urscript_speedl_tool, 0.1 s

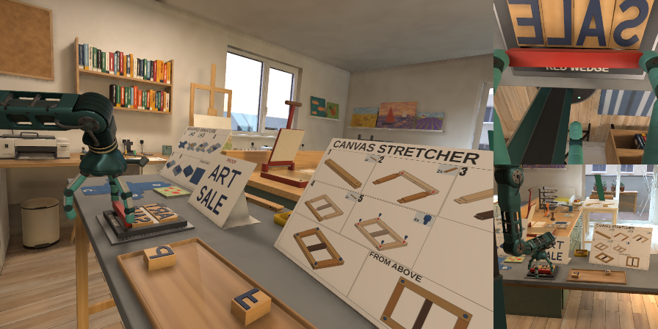R -335 218 604, -5 100 2, 16 3 -99, 138, tips 0 -87 151, 72 42 152, -53 31 153. Base. Camera 271, 1 14 99, 100 -7 0

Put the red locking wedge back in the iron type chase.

speedl(in_tool([0.003, 0.009, 0.010, 0.00, 0.00, 0.00]), a=5)
rq_move(41)
set_thumb([0.000, 0.000, 0.000])
set_index([0.000, 0.000, 0.000])
set_middle([0.000, 0.000, 0.000])
set_base([0.000, 0.000, 0.00])
